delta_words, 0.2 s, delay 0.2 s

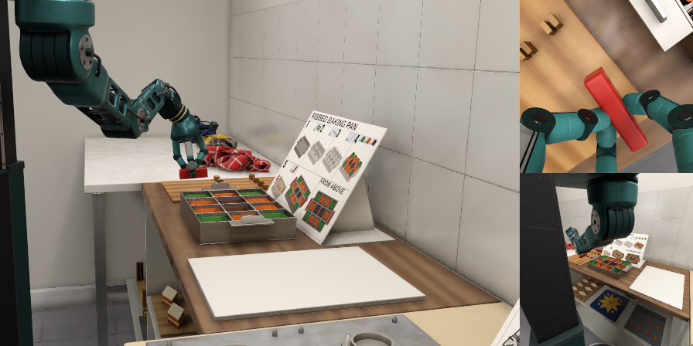R -185 334 1684, 17 99 1, -79 14 -60, 8, tips 0 -5 145, 22 12 153, -6 3 148. Base. Camera 424, 0 20 98, 100 -2 0

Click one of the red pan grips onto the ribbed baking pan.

R right 65 up 24 near 51 tipnear 5 ccw 5 tipleft 4 open 39t500526478i448470445m538477452
